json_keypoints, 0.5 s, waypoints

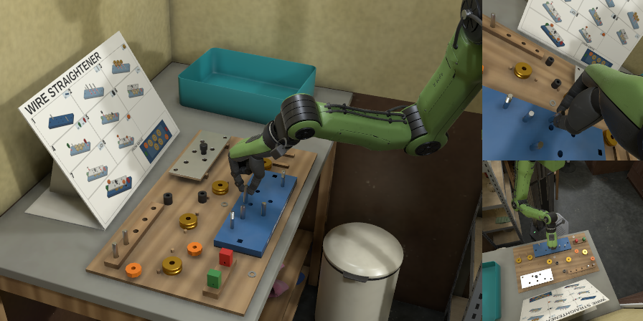R 443 -332 74, 0 0 -100, 77 -64 0, 0, tips 15 35 124, 16 55 126, 7 45 63, -10 42 56. Base. Camera 621 657 808, -14 -82 -55, -99 15 2
{"arm": {"points": [442.3, -331.7, 194.2, 435.0, -325.2, 74.1, 450.4, -338.0, 74.2], "thumb": [14.7, 35.4, 124.1], "index": [16.0, 55.0, 126.0], "middle": [6.7, 45.1, 62.7], "ring": [-10.0, 42.2, 56.3]}, "base": [0.0, 0.0, 0.000]}

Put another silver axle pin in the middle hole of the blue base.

{"arm": {"points": [432.4, -333.6, 191.6, 424.1, -327.1, 71.6, 439.4, -340.3, 71.6], "thumb": [16.3, 47.8, 120.2], "index": [18.1, 41.2, 120.9], "middle": [6.6, 45.1, 62.5], "ring": [-10.0, 42.3, 56.2]}, "base": [0.0, 0.0, 0.001]}
